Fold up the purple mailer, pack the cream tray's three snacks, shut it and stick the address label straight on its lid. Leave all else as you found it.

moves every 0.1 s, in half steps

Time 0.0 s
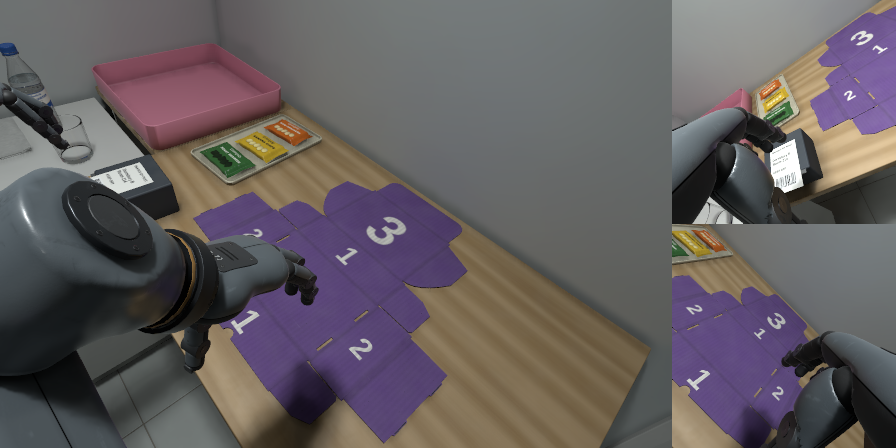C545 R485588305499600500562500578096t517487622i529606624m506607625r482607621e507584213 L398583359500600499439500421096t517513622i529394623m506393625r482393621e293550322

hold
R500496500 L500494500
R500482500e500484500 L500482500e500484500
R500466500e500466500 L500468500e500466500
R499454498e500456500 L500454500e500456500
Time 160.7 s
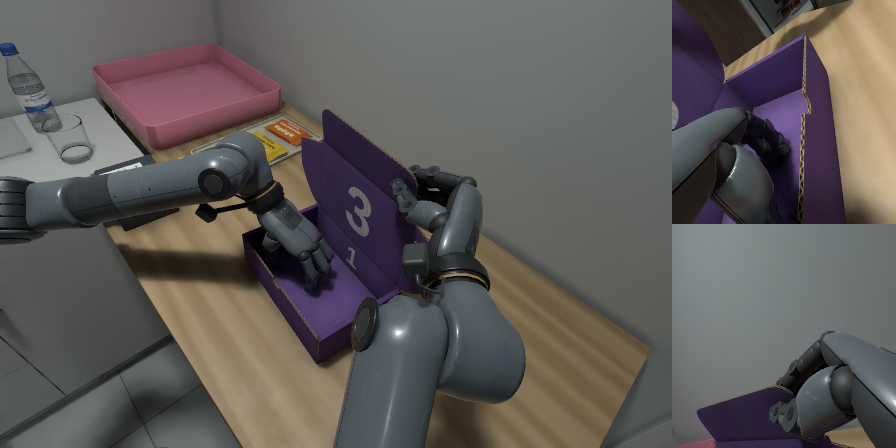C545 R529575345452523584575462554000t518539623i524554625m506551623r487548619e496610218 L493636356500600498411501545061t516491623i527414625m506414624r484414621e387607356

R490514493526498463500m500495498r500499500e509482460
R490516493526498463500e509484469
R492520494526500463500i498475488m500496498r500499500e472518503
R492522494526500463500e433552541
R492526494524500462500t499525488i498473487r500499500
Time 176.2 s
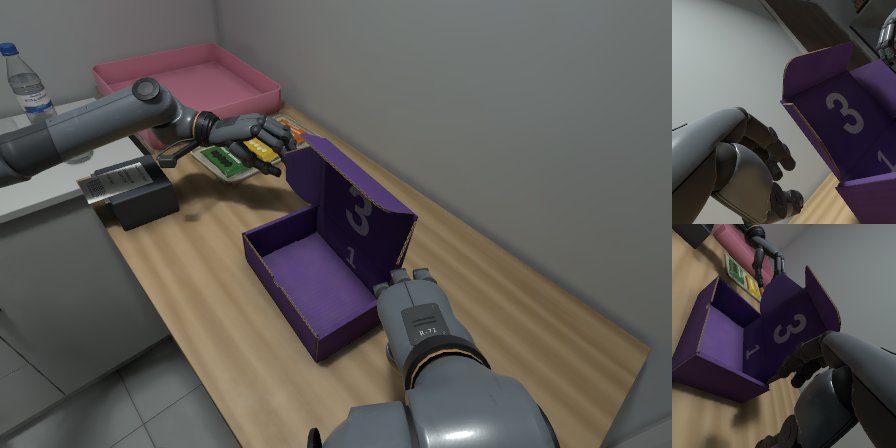C545 R531601307524591532480472594067t517505624i527588625m506589625r484589621e509555182 L484607397576564487436577508021t517472623i525434625m506435625r486434621e358600361

R547488487508502503500
R534490500503504517500
R525492509498506530500
R520494514496506538500
R515496518493506544500
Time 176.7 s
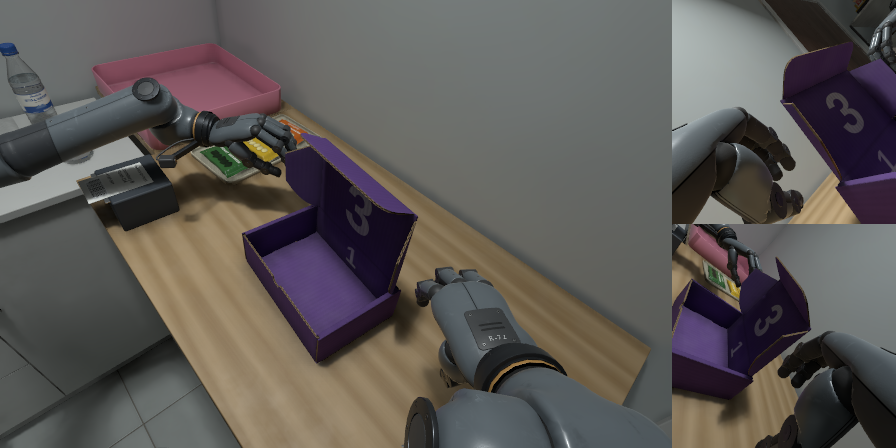C545 R540598307508594534491467594067t517505624i527588625m506589625r484589621e511552185 L484608397576564487436577508021t517472623i525434625m506435625r486434621e358600361

R511496520494506545500
R511498520494506545500
R511498520494506545500
R511498520494506545500
R511500520494506545500
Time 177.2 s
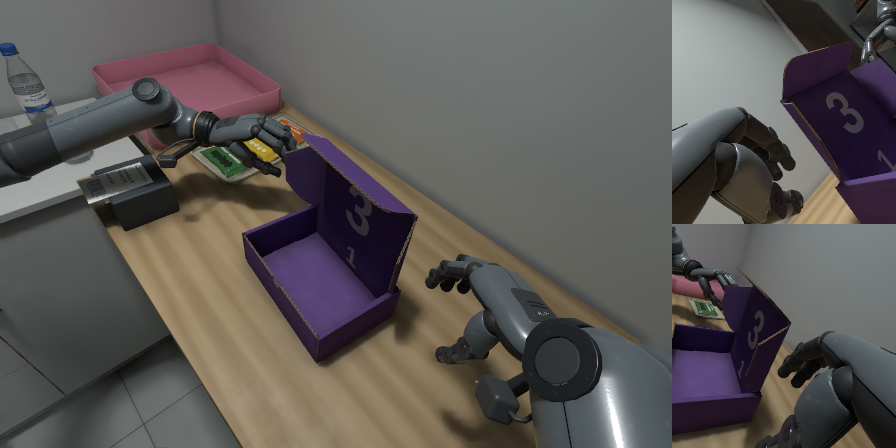C545 R542597313469590530509472596067t517505624i527588625m506589625r484589621e518563195 L484608397576564487436577508021t517472623i525434625m506435625r486434621e358600361

R511500520494506545500
R513500518494506542500
R511500517494506542500
R510502518494506545500
R510502518494506545500
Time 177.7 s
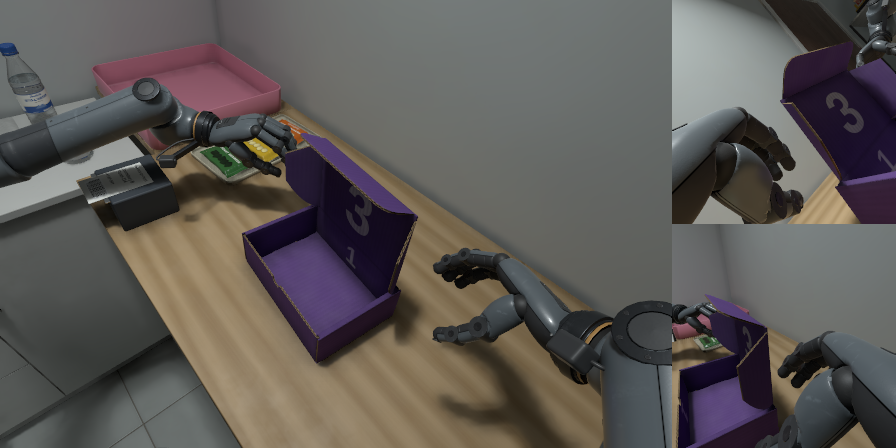C545 R544597318435571528524484596067t517505624i527588625m506589625r484589621e522571207 L484608397576564487436577508021t517472623i525434625m506435625r486434621e358600361

R511502520494506542500
R513502518494506542500
R510502518494506545500
R508502517494506545500
R508504517494506542500
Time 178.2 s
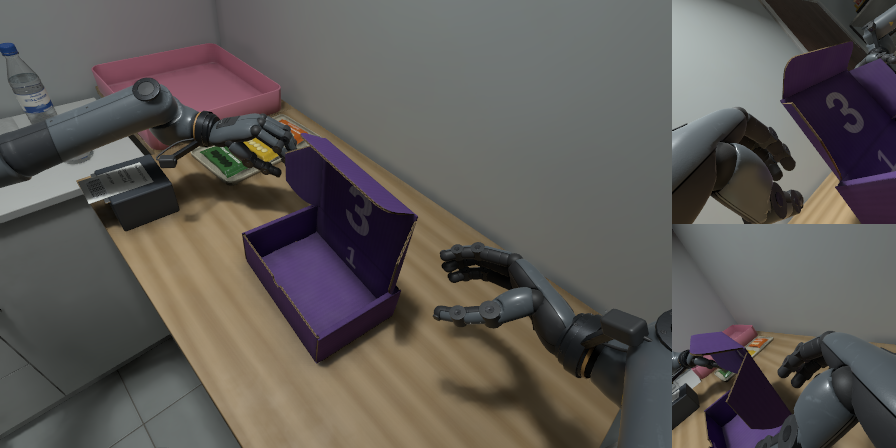C545 R546596323413539529532502595067t517505624i527588625m506589625r484589621e523577217 L484608397576564487436577508021t517472623i525434625m506435625r486434621e358600361

R507504518494506542500
R503502517496506535500
R499500516497504523500
R499500510499502510500
hold
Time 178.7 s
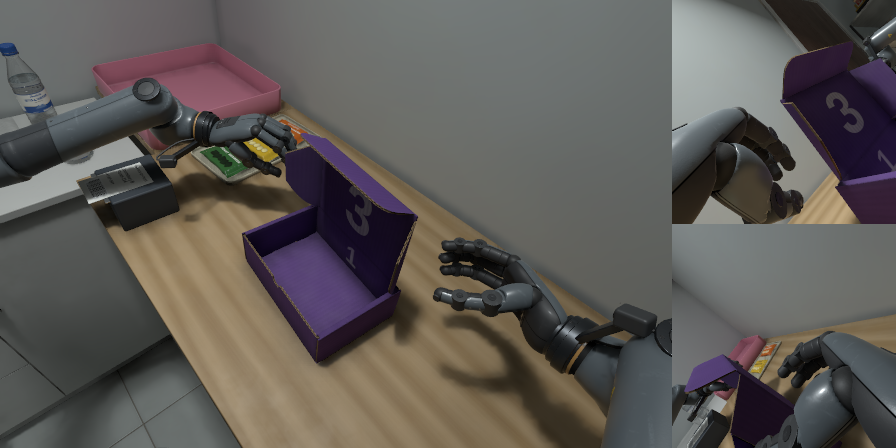C545 R546596327406515532534514593067t517505624i527588625m506589625r484589621e523581223 L484608397576564487436577508021t517472623i525434625m506435625r486434621e358600361

hold
R499500499500500500500
hold
R499498499
R497498497 L500498497
R497498497
hold
